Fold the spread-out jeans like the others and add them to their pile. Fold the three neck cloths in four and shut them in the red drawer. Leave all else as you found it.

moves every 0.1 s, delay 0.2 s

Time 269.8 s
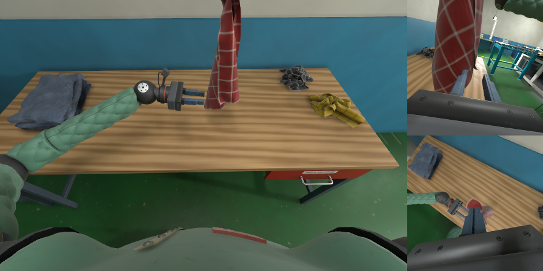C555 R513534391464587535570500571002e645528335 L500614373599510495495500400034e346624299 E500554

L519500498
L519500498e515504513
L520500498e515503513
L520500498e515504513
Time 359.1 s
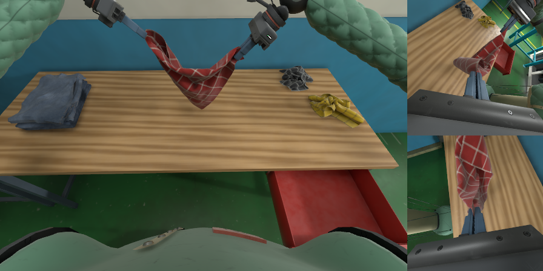C555 R526579387442582499499500600002e659572321 L452569395573568502529471409002e331581310 E500554

R497456502501500483500 L516529497507505491500
R494452502500500483500 L524532497507504491500
R490449502500500484500e463455531 L531534497507504491500e514532501
R488448502500500484500e461453528 L535534496508504491500
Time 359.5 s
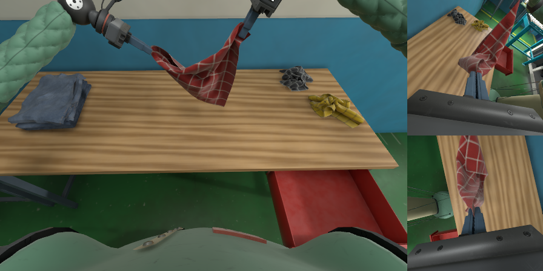C555 R527562388465594500499500600002e650556333 L455582394581559501518478404002e331591304 E500554

R488449502501500483500e458454526 L538533496508504491500
R488454502501500483500e459455521 L536529496507503491500
R489460501500500484500e464446512 L533525496507503491500
R492466500500500484500e470440503 L529520497508504491510
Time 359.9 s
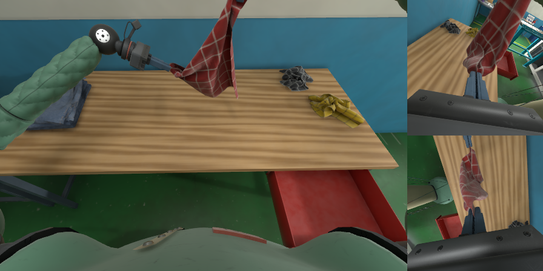C555 R522540389490599500499500600002e634535344 L470598393588547502509487401002e337605303 E500554

R497475500501500485500e475447498 L520512497507504492505
R499483499501500487500e479454495 L513505497506503493514
R500492499501500493500e488470495 L505500498504502495500
R500496499500500498500e494485497 L500498499501500497521
